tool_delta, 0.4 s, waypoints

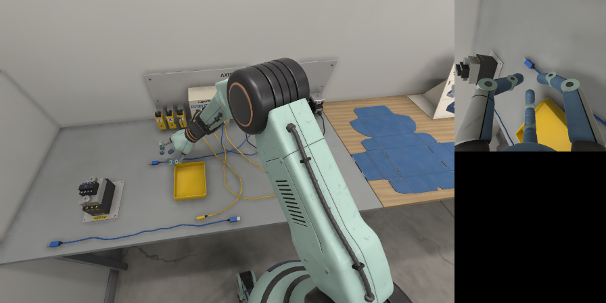R -239 625 442, -72 69 -6, 69 72 4, 28, tips 0 -22 146, 19 11 147, -19 11 147. Base. Head -8 54. Camera 1542, 0 81 59, 100 0 0

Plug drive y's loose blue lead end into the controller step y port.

R497507520500500499500i500500500m500500500
